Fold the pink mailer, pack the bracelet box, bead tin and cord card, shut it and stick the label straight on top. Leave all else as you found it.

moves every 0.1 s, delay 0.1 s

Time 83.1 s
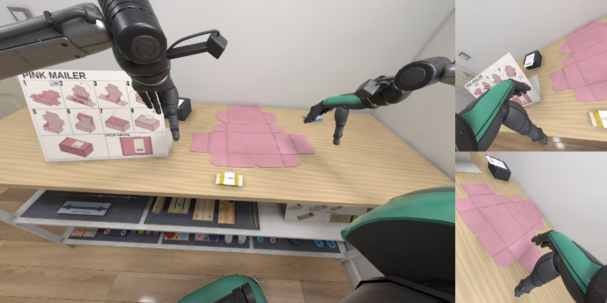C545 R572569346500600499463501593096t515488623i521606624m504606625r487607622l472604602e613503248 L463554329500600500537500407096t515512623i521394624m504394625r487393622l472396602e400524263 E478537

hold
E509498
E531493
E563485
E598477
E628470
E648466
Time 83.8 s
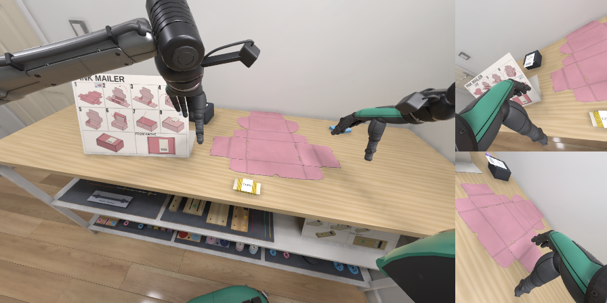C543 R593570329500600499481501598096t515488623i521606624m504606625r487607622l472604602e615504225 L482555333500600500519500402096t515512623i521394624m504394625r487393622l472396602e409525280 E489535

E656464
E650466
E632470
E602477
E565485
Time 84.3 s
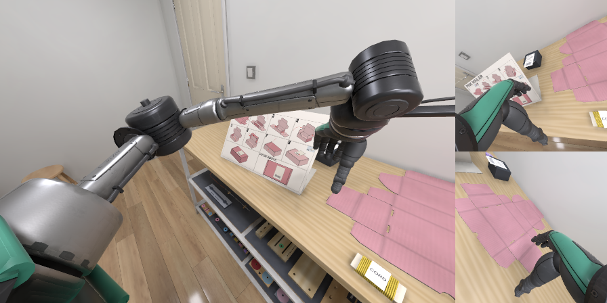C532 R636573235499600500552501585096t515488623i521606624m504606625r487607622l472604602e581507143 L556558312500600500448500414096t515512623i521394624m504394625r487393622l472396602e466529323 E532525

hold
hold
hold
hold
hold
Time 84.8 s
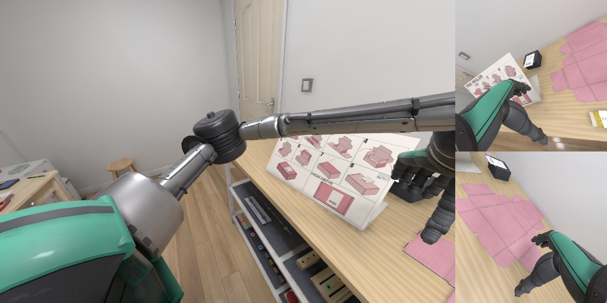C527 R634575203499600500570501572096t515488623i521606624m504606625r487607622l472604602e560509126 L574560296500600500430500428096t515512623i521394624m504394625r487393622l472396602e489530326 E545522

hold
R500499500 L500499500
R499494500e500502496 L499494499e504509498
R499485499e501501492 L499484499e507516495
R500477499e502496491 L499476499500500499500e509517491
R500474499e503491492 L500474499e509513488
R499478500500500500500e504489494 L500479500e508512486
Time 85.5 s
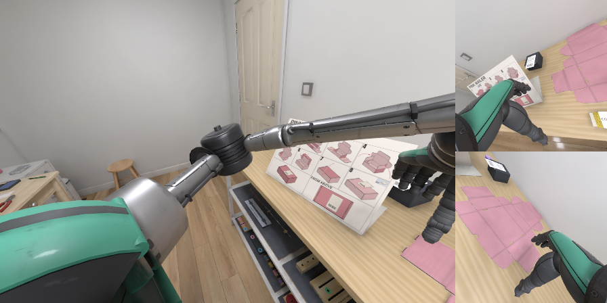C527 R635574204500600500570500572096t515488623i521606624m504606625r487607622l472604602e562513125 L575558297500600500430500428096t515512623i521394624m504394625r487393622l472396602e492539326 E545522

R500484500e505486496 L501485501e506511485
R501494501e504491498 L501495501500500501500e506516487
Le504514492
hold
hold
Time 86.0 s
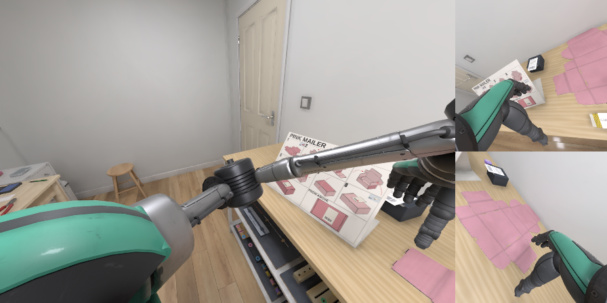C525 R638577207499600500570500571096t515488623i521606624m504606625r487607622l472604602e567518126 L578562300499600500430500428096t515512623i521394624m504394625r487393622l472396602e498555323 E545522

hold
hold
B501497496
B505489483
B510476465
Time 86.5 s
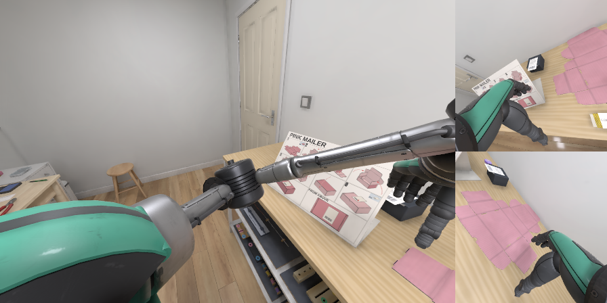C526 R638577207500600500570500571096t515488623i521606624m504606625r487607622l472604602e566518126 L578562300500600500430500429096t515512623i521394624m504394625r487393622l472396602e499555322 E545522

B515464448
B518454437
B520450430
B519450430
B517455436
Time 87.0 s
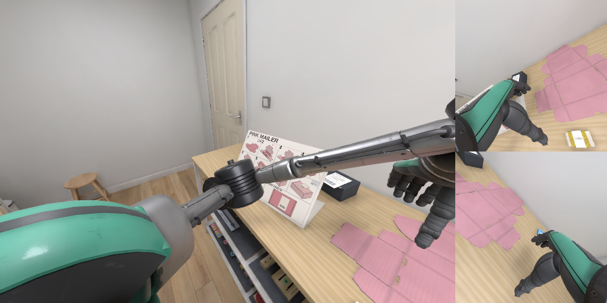C526 R638577207499600500570500571096t515488623i521606624m504606625r487607622l472604602e566518125 L578562300500600500430500429096t515512623i521394624m504394625r487393622l472396602e498555322 E545522

B514464448
B510475464
B505488482
hold
hold
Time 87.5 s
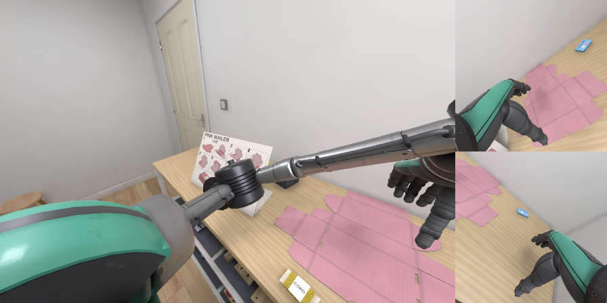C525 R637577207499600500570500571096t515488623i521606624m504606625r487607622l472604602e565518127 L578562300499600501430500429096t515512623i521394624m504394625r487393622l472396602e497555323 E545522

hold
hold
hold
L502500499
hold
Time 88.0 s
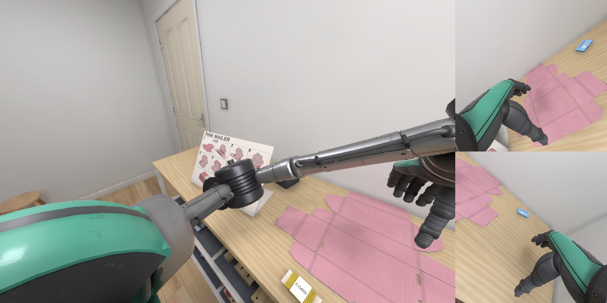C526 R638577207500600500570500571096t515488623i521606624m504606625r487607622l472604602e566518126 L578562300500600500430500429096t515512623i521394624m504394625r487393622l472396602e498555322 E545522

hold
R499499500
hold
L497503506501501503500t500495501i500505501m500505500r500505500l500503502e495494505
R500500500 L489510521504502510500t500490501i500510501m500511500r500511500l500508504e486482513
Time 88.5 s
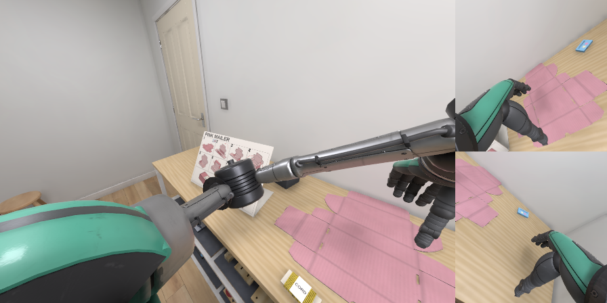C526 R638577206500600500570500571096t515488623i521606624m504606625r487607622l472604602e566518126 L578562300500600500430500428096t515512623i521394624m504394625r487393622l472396602e498555322 E545522

L482516535506503516500t500489501i500512501m500512500r500512500l500509505e479471518
L479519542506503519500t500488500i500512500m500512500r500512500l501508504e477467517
L479520541506504519500t500488500i500511500m500512500r500512500l501506503e477467514
L480519540507504518500t500488500i500511500m500512500r500512500l501509502e483473509
L480519539507504518500t500495500i500501500m500501500r500506500l500508502e487485506
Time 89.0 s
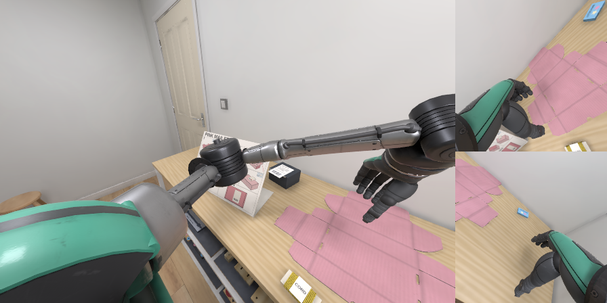C526 R638577207500600500570500571096t515488623i521606624m504606625r487607622l472604602e566518126 L569569315475596509428488432070t515496624i521412626m504410625r488410622l472406608e490542329 E545522

L480520539507503518500t500486500i500506500m500503500r500505500l500508501
L480521540506503519500t500497500i500503500m500504500l500503500
L480521540507504519500t500492500i500505500m500504500l500502500
L480520540507504518500t500503500i500501500m500501500
L479520539507504518500m500501500
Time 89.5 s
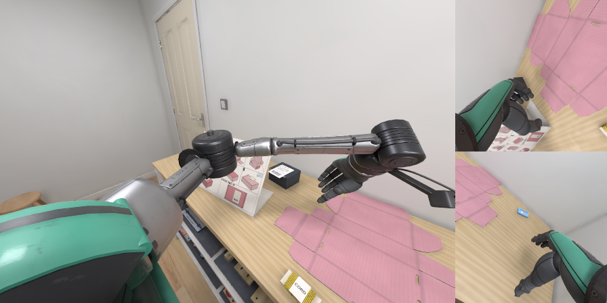C526 R638577207500600500570500571096t515488623i521606624m504606625r487607622l472604602e566518126 L558579336447582522430472434050t515484625i521419626m504419625r488419622l473417609e485539331 E545522

L479521539507504518500
L479522538507504518500e499502501
L479522538507504518500e498502501
L479520538506503517500e498504501
L479516536505503514500e495505502
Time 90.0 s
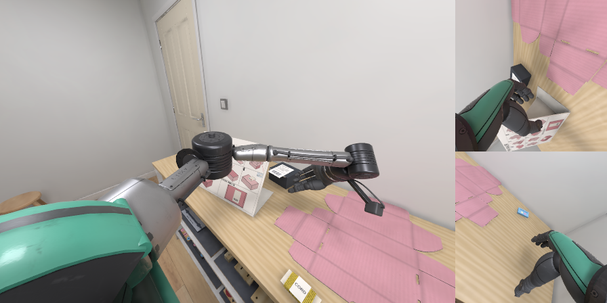C526 R638577207500600500570500571096t515488623i521606624m504606625r487607622l472604602e566518126 L547589356426558534437459434052t515486625i521420626m504419625r488419622l473417609e484541332 E545522

L477511532504502510500e490503504
L476506527503502505500e484499506
L474503524501501502500
L479500518
L488500510
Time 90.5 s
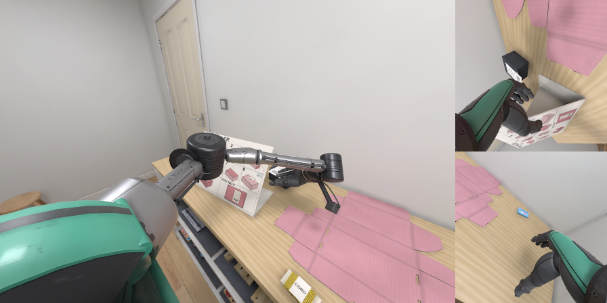C526 R638577207500600500570500571096t515488623i521606624m504606625r487607622l472604602e566518126 L535594371419544540442453434052t515486625i521420626m504419625r488419622l473417609e478542334 E545522

hold
hold
hold
hold
hold
